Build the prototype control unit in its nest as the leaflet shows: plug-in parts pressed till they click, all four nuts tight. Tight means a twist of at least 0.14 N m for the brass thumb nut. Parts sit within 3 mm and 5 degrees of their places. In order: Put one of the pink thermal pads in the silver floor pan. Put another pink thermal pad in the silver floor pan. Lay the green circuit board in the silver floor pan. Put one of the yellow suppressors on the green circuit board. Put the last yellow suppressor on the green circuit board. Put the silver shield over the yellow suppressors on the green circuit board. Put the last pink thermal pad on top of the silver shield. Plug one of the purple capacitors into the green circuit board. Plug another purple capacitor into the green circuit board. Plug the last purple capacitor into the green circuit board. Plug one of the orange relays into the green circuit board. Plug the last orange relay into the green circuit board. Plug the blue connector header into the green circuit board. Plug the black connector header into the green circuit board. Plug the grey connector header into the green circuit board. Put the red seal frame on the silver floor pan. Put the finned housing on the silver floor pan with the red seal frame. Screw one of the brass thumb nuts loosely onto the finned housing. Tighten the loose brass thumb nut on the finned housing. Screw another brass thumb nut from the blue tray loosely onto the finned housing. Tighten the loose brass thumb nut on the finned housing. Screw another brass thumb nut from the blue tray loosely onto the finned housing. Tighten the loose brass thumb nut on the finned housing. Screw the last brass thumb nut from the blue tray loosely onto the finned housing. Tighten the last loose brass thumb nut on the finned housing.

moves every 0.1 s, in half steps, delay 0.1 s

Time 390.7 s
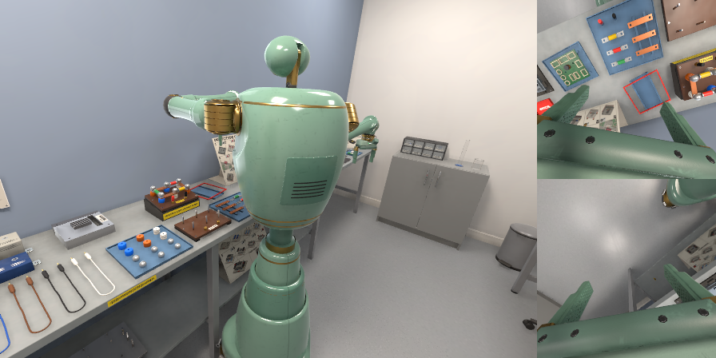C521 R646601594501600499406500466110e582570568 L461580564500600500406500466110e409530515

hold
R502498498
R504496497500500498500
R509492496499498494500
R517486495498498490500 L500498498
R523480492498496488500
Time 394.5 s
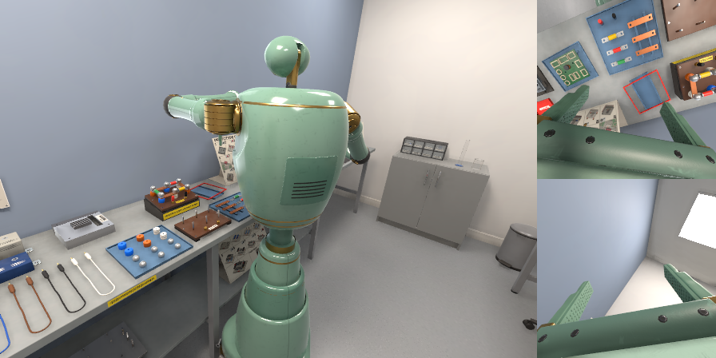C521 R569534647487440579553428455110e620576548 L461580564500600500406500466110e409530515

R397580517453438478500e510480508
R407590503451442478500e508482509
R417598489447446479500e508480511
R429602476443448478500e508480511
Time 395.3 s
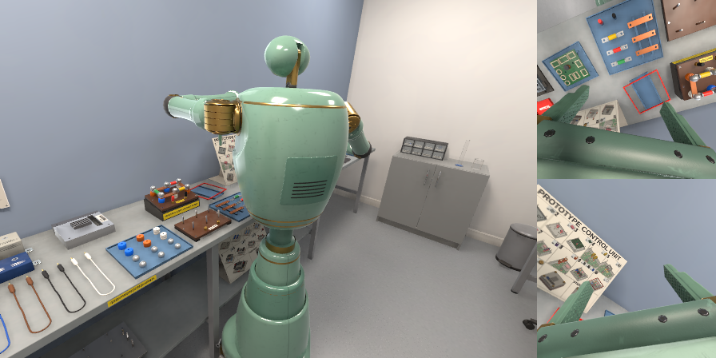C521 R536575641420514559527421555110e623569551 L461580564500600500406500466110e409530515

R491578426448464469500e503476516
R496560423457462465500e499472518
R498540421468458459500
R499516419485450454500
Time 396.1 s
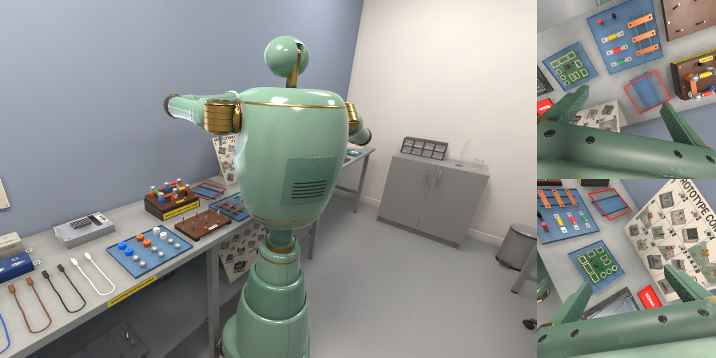C521 R534590611431573498445449566110e622552562 L461580564500600499406500466110e409530515

R521468468527450471500e497444519
R528468473525452471500e497444517
R535470479523456471500e498446513
R538470483519458472500e499450508
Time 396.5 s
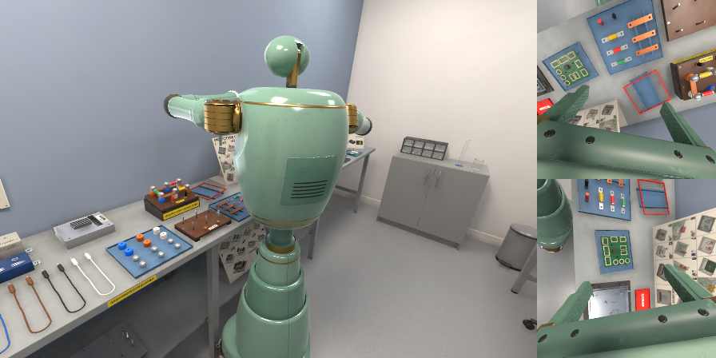C521 R540584605451587492416455531110e623541564 L461580564500600499406500466110e409530515

R540472485517462472500e499452506
R541474489516466475500e504456501
R541474492514468477500e506458499
R539476493512470477500e502460500
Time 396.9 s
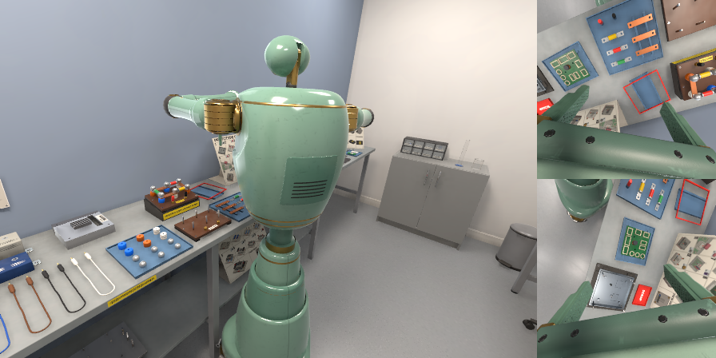C521 R548579602470595493404470501110e623531565 L461580564500600500406500466110e409530515

R537476493512474477500e504468497
R536478496511476480500e502470498
R536480496507478482500e502472498
R532482496505482485500e505474495
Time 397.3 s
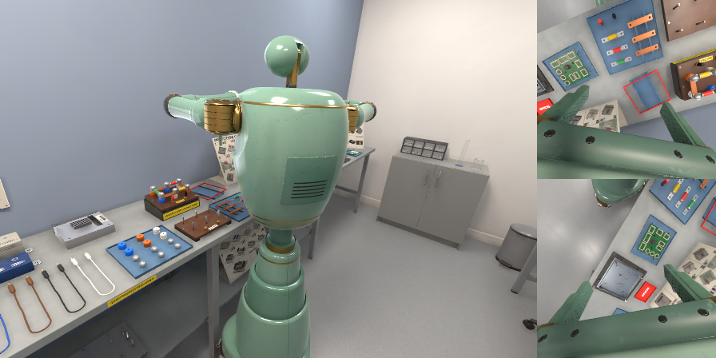C521 R556575601486599496403486481110e624525564 L461580564500600500406500466110e409530515

R528486497506484487500e506480497
R524486498506486489500e503482493
R520488498504490489500
R516490499502492491500
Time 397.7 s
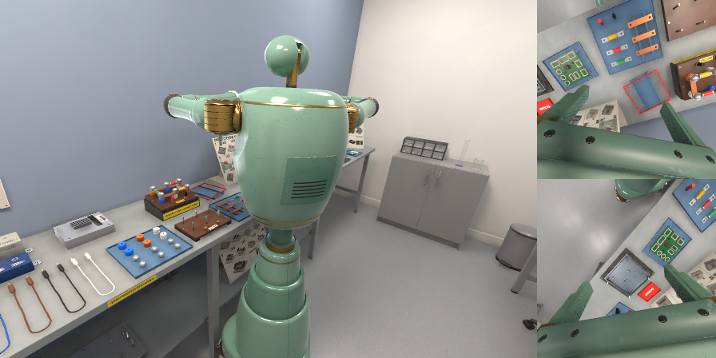C521 R562572600496600499405496469110e626521563 L461580564500600500406500466110e409530515

R512492498501494494500
R510494498501496496500
hold
hold
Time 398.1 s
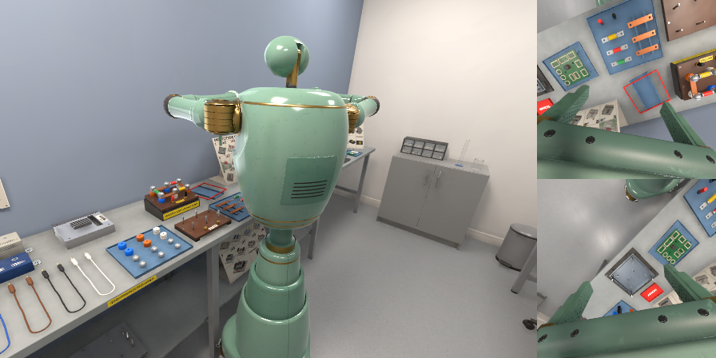C521 R565570600500600500406500466110e626520562 L461580564500600500406500466110e409530515

hold
B500498501
B501492507
B504483516
B506472526
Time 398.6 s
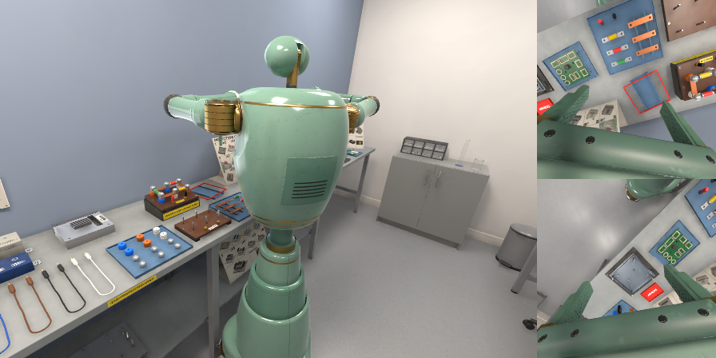C521 R564570602500600500407500464110e627520567 L461580564500600500406500465110e411530514

B508462534
B509455542
B511450547
B512446550
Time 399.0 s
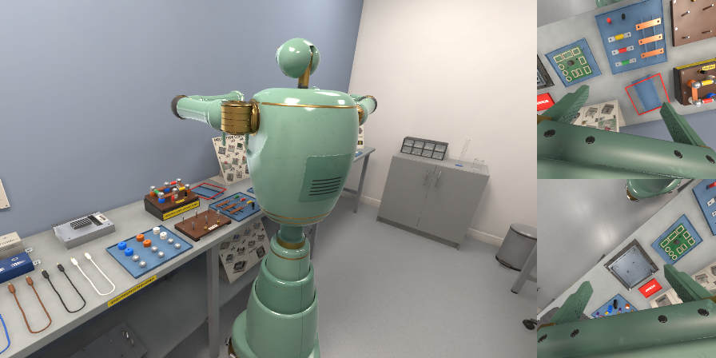C521 R565571615500600500411500454110e631520588 L467580566500600500411500455110e423530511

B513444551
B512445550
B511449547
B510453543
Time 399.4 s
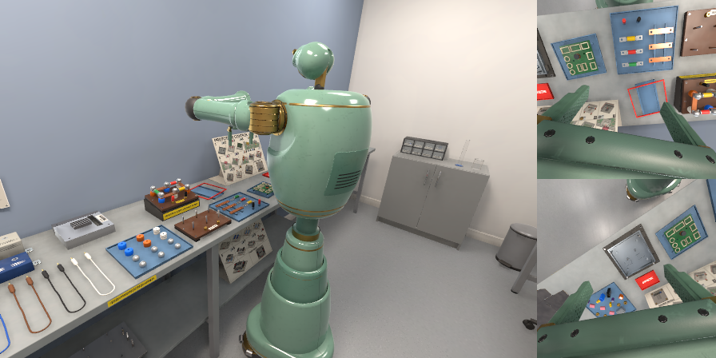C521 R563571633500600500419500442110e632520616 L473580570500600499419500442110e438530508

B508461536
B506469528
B504479518
B502489509
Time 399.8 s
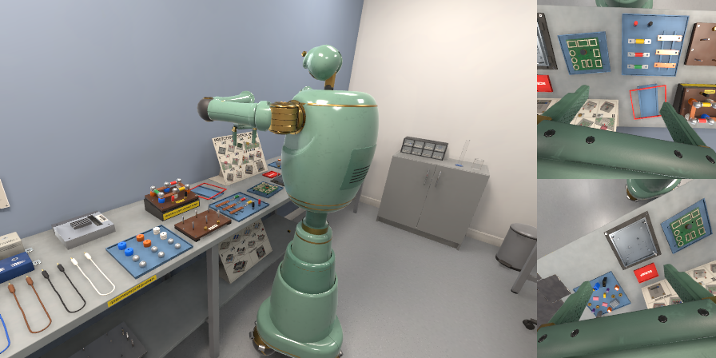C521 R560571645500600500425500434110e630520632 L477580573500600499425500434110e446530508

B500495505
B498492508
B497484515
B496476521
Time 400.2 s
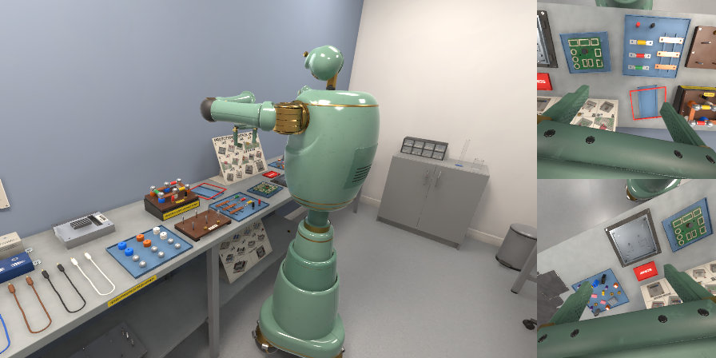C521 R559570646500600500427500432110e630520636 L477580573500600500426500432110e450530507

B494470527
B493465533
B493460537
B492456540
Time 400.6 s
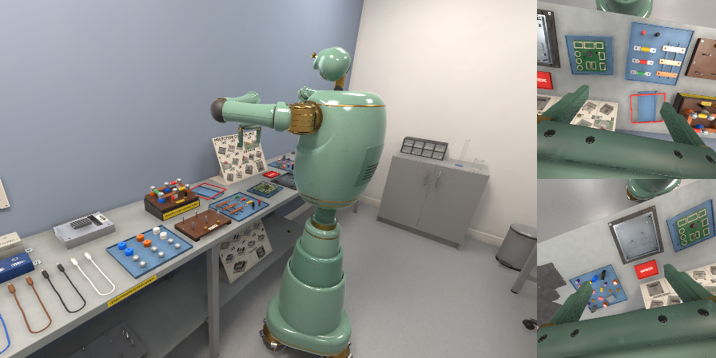C521 R559570653500600500433500426110e631520650 L485580572500600500433500426110e464530504

B492454542
B492452544
B492454542
B492455541
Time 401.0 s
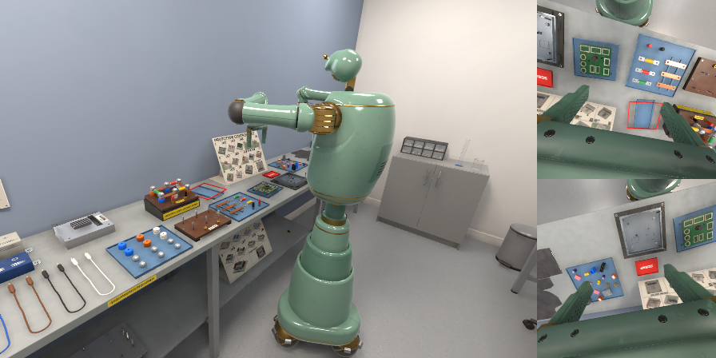C521 R558571662500600500443500418110e630520668 L495580572500600500442500418110e482530502

B493459537
B493462534
B494469529
B495475524
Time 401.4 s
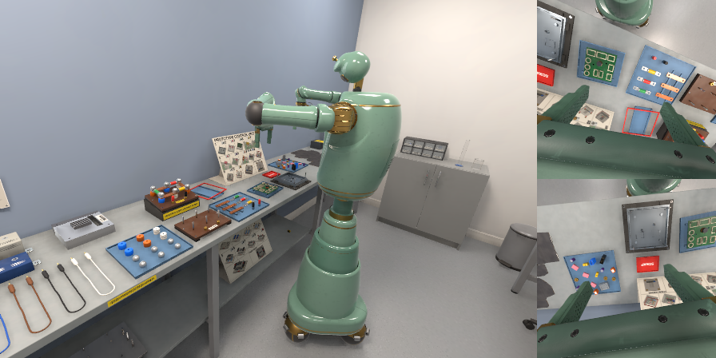C521 R557571669500600500452500412110e627520682 L503580573500600500452500412110e497530502

B497482516
B498489510
B499495505
B497495505
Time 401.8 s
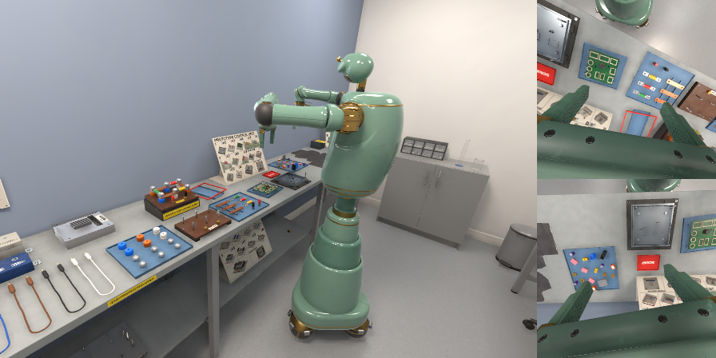C521 R556571672500600500456500410110e626520686 L506580574500600500456500410110e502530502

B494491509
B490485516
B486479522
B483474528
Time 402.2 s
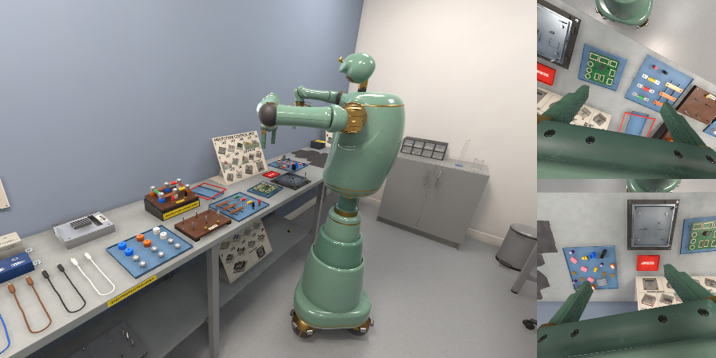C521 R556570672500600500459500409110e626520690 L510580573500600500459500409110e511530501

B481470532
B479466535
B477463538
B476462540
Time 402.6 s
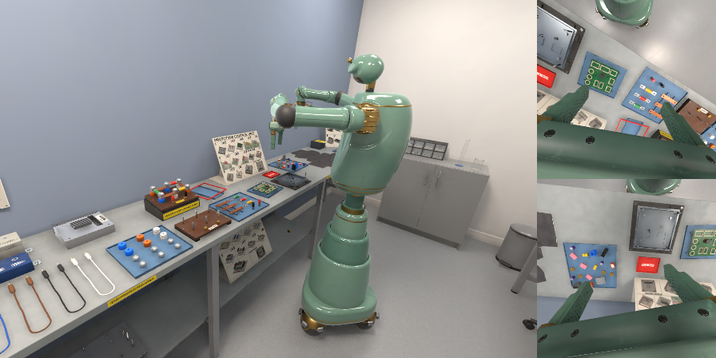C521 R558570674500600500468500405110e626520700 L522580571500600500468500405110e531530499

B476461541
B477462540
B477463538
B478465536
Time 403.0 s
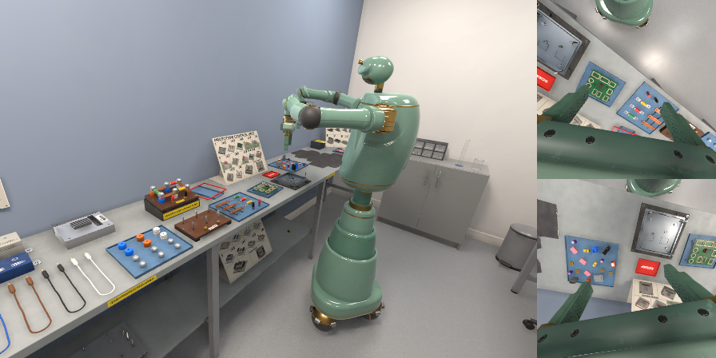C521 R560570677500600500480500402110e624520711 L536580570500600500480500402110e553530500

B480468533
B483473528
B486478523
B489483518
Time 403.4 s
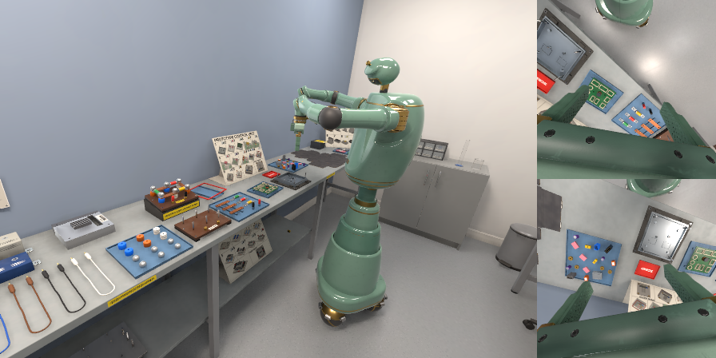C521 R561570680500600500489500401110e622520718 L548580571500600500489500401110e570530502

B493489512
B497495505
hold
hold
